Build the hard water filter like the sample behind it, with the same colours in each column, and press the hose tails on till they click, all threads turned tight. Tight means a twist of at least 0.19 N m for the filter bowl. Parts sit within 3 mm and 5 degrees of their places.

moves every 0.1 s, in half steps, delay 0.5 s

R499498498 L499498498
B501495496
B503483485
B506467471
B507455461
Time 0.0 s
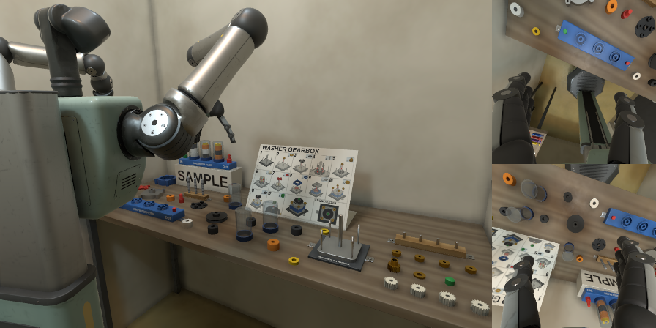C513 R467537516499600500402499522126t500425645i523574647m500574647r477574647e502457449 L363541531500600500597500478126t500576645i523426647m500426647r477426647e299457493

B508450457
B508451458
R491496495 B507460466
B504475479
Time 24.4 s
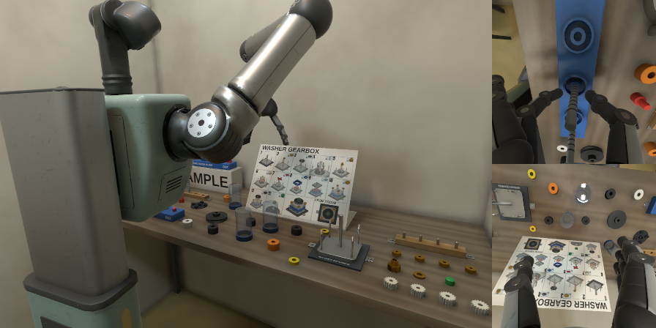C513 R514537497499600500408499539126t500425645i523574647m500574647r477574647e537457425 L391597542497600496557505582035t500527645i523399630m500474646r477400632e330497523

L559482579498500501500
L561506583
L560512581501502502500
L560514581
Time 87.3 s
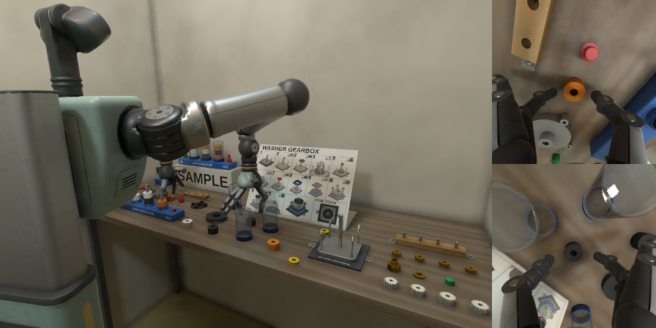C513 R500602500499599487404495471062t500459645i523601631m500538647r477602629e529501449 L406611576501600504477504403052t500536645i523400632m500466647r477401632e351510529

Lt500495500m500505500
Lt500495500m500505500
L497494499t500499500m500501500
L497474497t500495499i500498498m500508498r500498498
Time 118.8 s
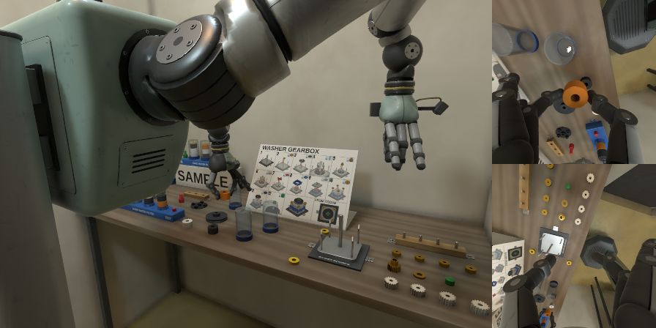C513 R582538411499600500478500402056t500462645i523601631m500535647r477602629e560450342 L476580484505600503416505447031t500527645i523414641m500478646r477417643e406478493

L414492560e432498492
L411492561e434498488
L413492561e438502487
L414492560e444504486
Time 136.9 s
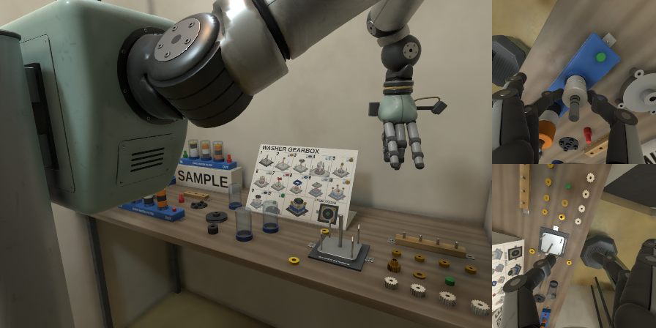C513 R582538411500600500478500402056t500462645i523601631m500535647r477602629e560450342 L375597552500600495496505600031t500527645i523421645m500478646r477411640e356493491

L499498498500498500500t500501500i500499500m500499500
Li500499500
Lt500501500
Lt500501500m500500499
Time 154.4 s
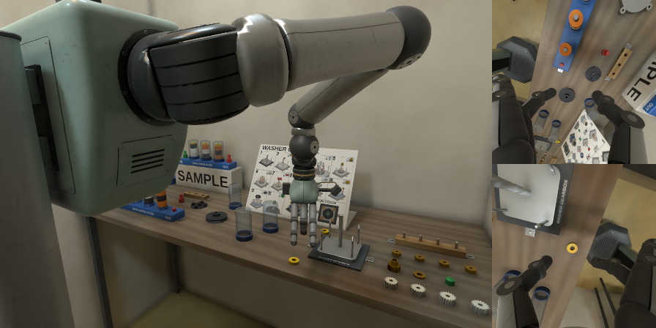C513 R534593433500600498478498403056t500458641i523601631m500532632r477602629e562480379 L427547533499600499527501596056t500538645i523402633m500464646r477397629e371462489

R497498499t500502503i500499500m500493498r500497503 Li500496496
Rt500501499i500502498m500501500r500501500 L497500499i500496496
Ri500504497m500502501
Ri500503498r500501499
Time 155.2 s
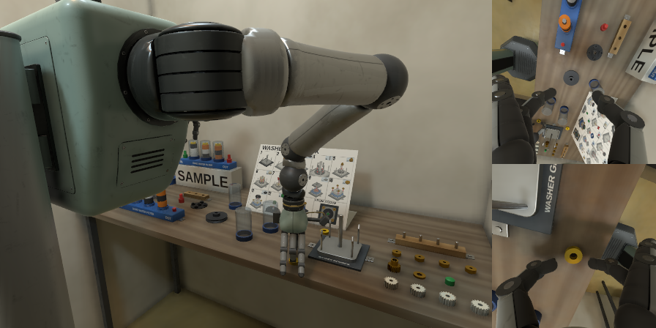C513 R529612435500600498478498403043t500467631i523598633m500527630r477602630e560496386 L444537527500600499537501593056t500538645i523401632m500464646r477397629e384451486

hold
R499500498t500502500i500502498m500497500r500502498
R497504499t500503500 Li500496496
R495508498t500504500
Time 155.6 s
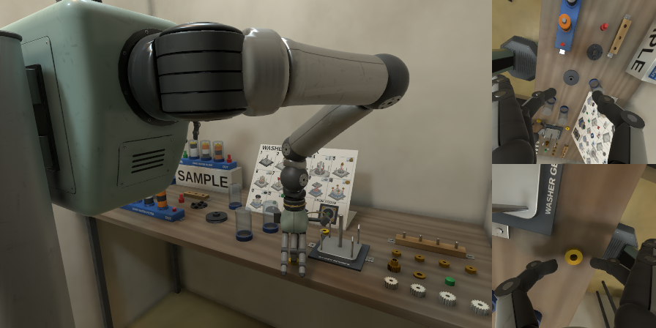C513 R530612435500600498478498403046t500467629i523601631m500530631r477601631e560496385 L444537527500600499537501593056t500538645i523401633m500464646r477397629e384452486

R495508498t500504500i500502498m500497499r500502498
R496508500t500502500i500503497m500499500r500503497
R497508499 Li500496496
R497508499r500504496
R499510498
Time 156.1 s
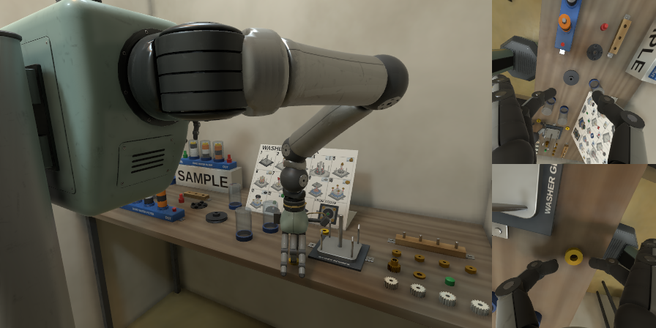C513 R529613435500600498478498403042t500469629i523600631m500528631r477600631e560496385 L444537527500600499537501593056t500538645i523402633m500464646r477397629e384452486

R499510498
R499508498 Li500494494
R499508498
R499508498 Li500496496
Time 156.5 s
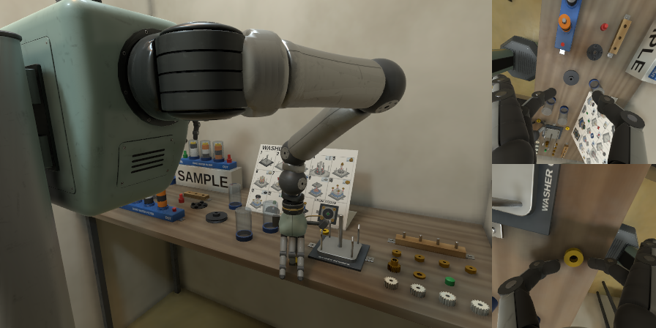C513 R529615435500600498478498403038t500471629i523600631m500527631r477600632e559498386 L444537527500600499537501593056t500538645i523402633m500464646r477397629e384452486

R499498498t500499500 Li500496496
hold
Li500496496
hold
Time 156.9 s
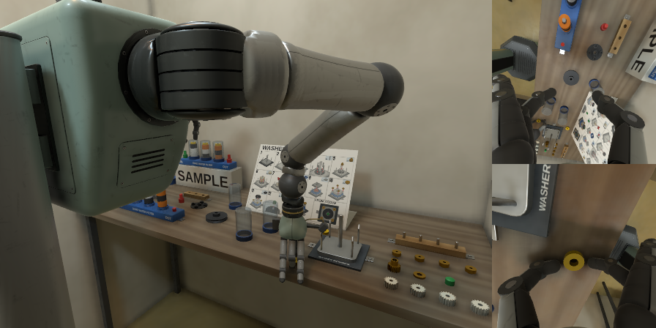C513 R528618435500600498478498403038t500471629i523600631m500527631r477600631e559499387 L444537527500600499537501593056t500538645i523402633m500464646r477397629e384452486

hold
hold
R498502496500498500500t500501501i500502498m500499500r500503498 Li500496496
R498504496t500505501m500495500
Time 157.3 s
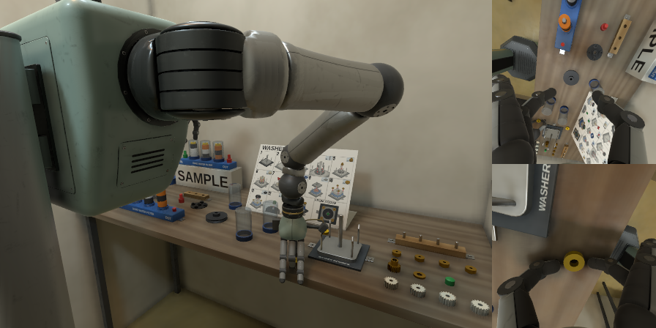C513 R528618435500600498478498403038t500471629i523600631m500527631r477600631e559500387 L444537527500600499537501593056t500538645i523402633m500464646r477397629e384452486

R498504496498496501500
Rt500504500i500503497m500495500
Rt500503500m500495500 Li500494494
Rm500495500
Rt500502501m500495500 Li500496496
Rt500498501m500499500 Li500496496
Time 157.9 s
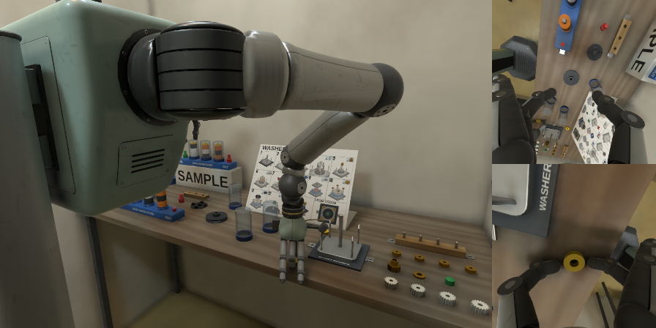C513 R528618435500600499478499402036t500472629i523600632m500526631r477601630e559500387 L444537527500600499537501593056t500538645i523402633m500464646r477397629e384452486

R500498496t500501500i500503498m500497499r500498501
R497476499500500500500t500502499i500499501m500494497r500494505 Li500496496
R490450508500504500500t500504498i500495504r500494505
R476430530500512500500t500504499i500493505m500495498r500494505
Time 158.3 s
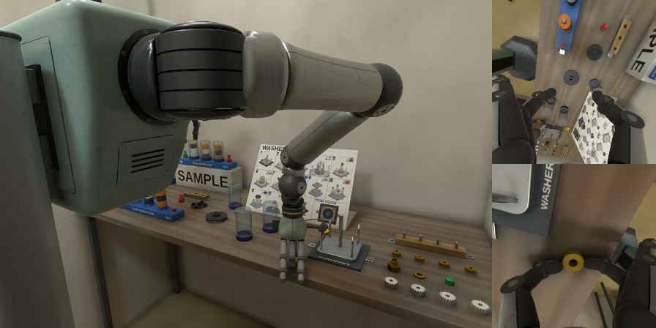C513 R528618436500600498480498402026t500476628i523599632m500520631r477603629e559500387 L444537527500600499537501593056t500538645i523401632m500464646r477397629e384452486

R458424550500520500500t500503499m500497499r500494505
R448424561500522500500i500497502r500493505 Li500496496
R444426567500524500500i500496503m500497499
R445432566500524500500r500497502e452468557
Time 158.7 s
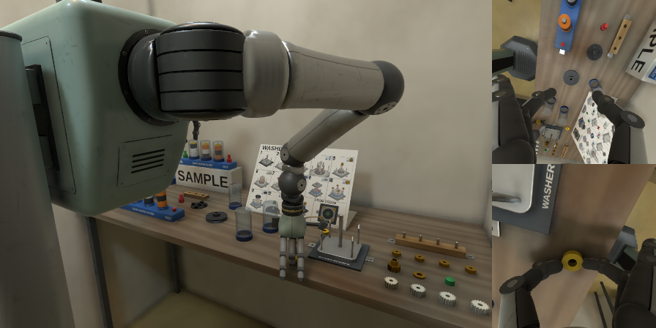C513 R528614436499600498479498402025t500475629i523600632m500518630r477599632e559498387 L444537528500600499537501593056t500538645i523402633m500464646r477397629e384452486

R445432566500522500500i500497501
R446434564500522500500i500499500m500496498r500499501 Li500494494
R445434566502524499500m500497499e437458552
R456446551502518499500r500499500e445458540 Li500496496
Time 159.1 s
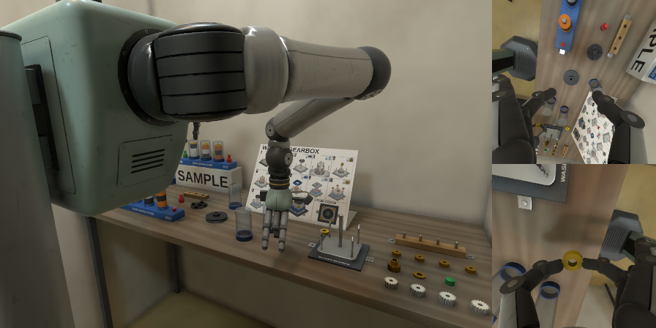C513 R519598447499600498466498406025t500476628i523593637m500518630r477592638e555491393 L444537527500600499537501593056t500538645i523402633m500464646r477397629e384452486

R468458537500512500500m500496499r500501499 Li500496496
R484478518500508500500m500497499r500501499
R497494503 Li500496496
hold
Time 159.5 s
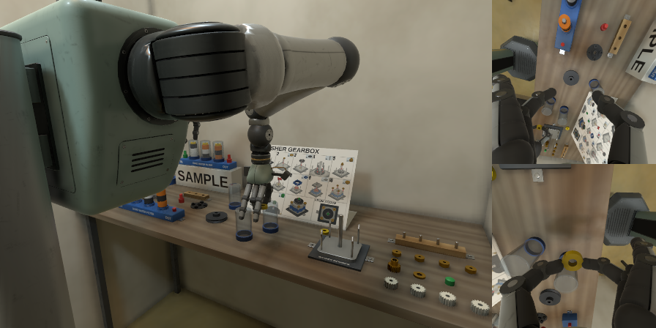C513 R506583462499600498449498414025t500476628i523589639m500518630r477590639e545484404 L444537528500600499537501593056t500538645i523402633m500464646r477397629e384451486

hold
B500501501
Li500496496 B502507508
B505518521
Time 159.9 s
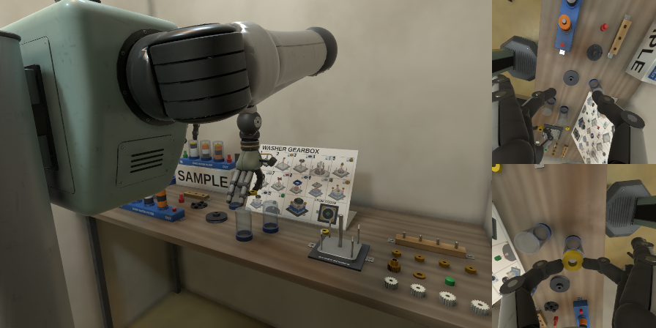C513 R500576469499600498442498419025t500476628i523590639m500518631r477590639e536478411 L444537528500600499537501593056t500538645i523402633m500464646r477397629e384452486

B509531536
B512542549
Li500494494 B513551558
B514555563
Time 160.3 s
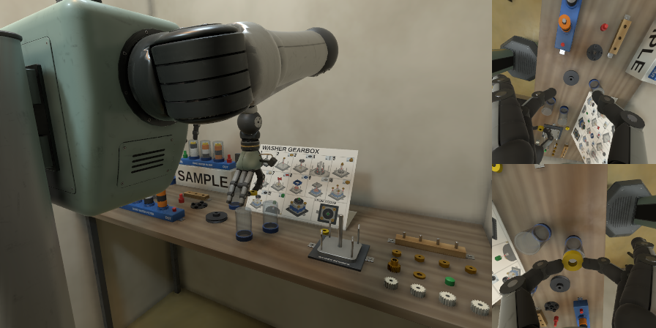C513 R500576470499600499442498418025t500476628i523590639m500518631r477590639e536478411 L443537528500600499536501593056t500538645i523402633m500464646r477397629e384452486

Li500496496 B514556565
Li500496496 B513554563
B512550558
Li500496496 B510541548
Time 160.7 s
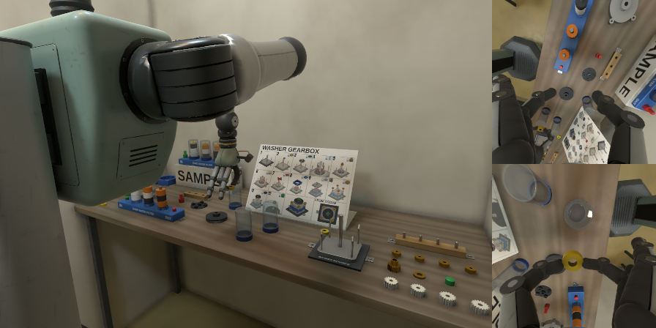C513 R477577490499600499453498412025t500476628i523590639m500518631r477590639e521478432 L413536540499600500525501597056t500538645i523402633m500464646r477397629e363452491

B508531537
B506518522
R509498496501500502500 B502506508
R513498495 Li500496496
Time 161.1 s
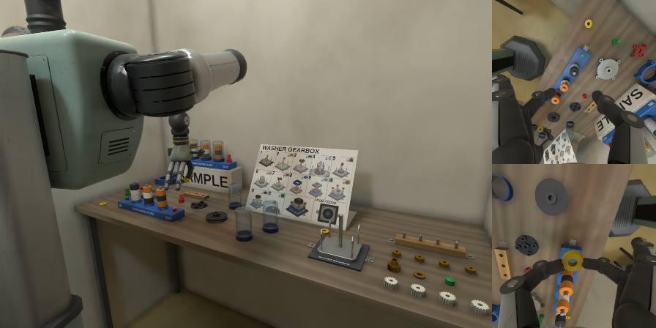C513 R432577516500600498471498404025t500476628i523590639m500518631r477590639e489478467 L360537553501600499505501600056t500538645i523402633m500464646r477397629e321451494

hold
hold
hold
Li500496496
